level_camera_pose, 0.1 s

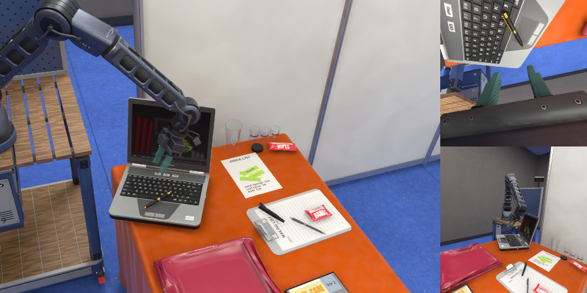R -136 1161 1315, -41 87 -27, 45 -7 -89, 47. Camera 2087, 4 63 78, 100 -7 0
R466790579459587473545493411047

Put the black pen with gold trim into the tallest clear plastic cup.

R473801580459585466561498421047
